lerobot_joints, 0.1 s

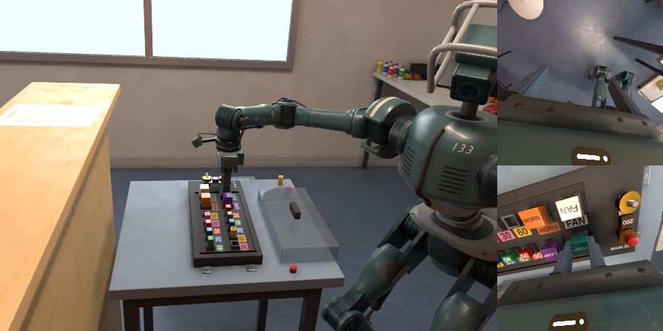R joints 82 58 -72 85 -96 101 50, 504 -368 59, 1 0 -100, -41 -91 0, 27. L joints -12 126 26 92 126 -99 17, 390 409 260, 0 0 -100, 0 -100 0, 110. Torso joints 254. Base. Camera 1067 556 620, -52 -75 -41, -84 54 6
{"right_j1.pos": 81.9, "right_j2.pos": 57.7, "right_j3.pos": -71.6, "right_j4.pos": 85.2, "right_j5.pos": -95.7, "right_j6.pos": 100.8, "right_j7.pos": 50.4, "right_grip.pos": 24, "left_j1.pos": -11.5, "left_j2.pos": 125.5, "left_j3.pos": 26.3, "left_j4.pos": 91.7, "left_j5.pos": 125.6, "left_j6.pos": -99.1, "left_j7.pos": 16.6, "left_grip.pos": 100, "t1.pos": 254.3, "forward.pos": 0.0, "left.pos": 0.0, "turn_left.pos": 0.0}

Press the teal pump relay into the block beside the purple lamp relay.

{"right_j1.pos": 82.2, "right_j2.pos": 57.6, "right_j3.pos": -71.4, "right_j4.pos": 85.1, "right_j5.pos": -95.3, "right_j6.pos": 101.4, "right_j7.pos": 50.4, "right_grip.pos": 38, "left_j1.pos": -11.4, "left_j2.pos": 125.6, "left_j3.pos": 26.4, "left_j4.pos": 91.5, "left_j5.pos": 125.6, "left_j6.pos": -99.3, "left_j7.pos": 16.5, "left_grip.pos": 100, "t1.pos": 253.8, "forward.pos": 0.1, "left.pos": -0.1, "turn_left.pos": 0.0}
